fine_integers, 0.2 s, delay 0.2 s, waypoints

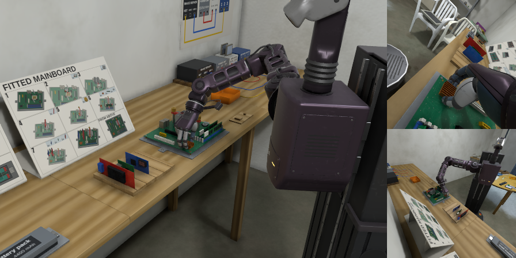R 321 -388 29, -2 3 -100, 55 83 1, 24, tips 12 20 104, 19 57 105, 5 57 103, -9 36 47, -18 35 42. Base. Camera 317 779 651, -1 -90 -43, -100 -1 5
32075,-38816,2903,-8928,-29780,-331,2419,1191,2029,10432,1942,5687,10478,488,5729,10334,-854,3600,4659,-1833,3545,4234,0,0,0

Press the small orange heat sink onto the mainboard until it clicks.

32027,-38948,3220,-8897,-29785,-319,991,1461,4436,9646,1812,4473,10133,512,4800,10097,-882,3537,4726,-1801,3545,4234,0,0,7
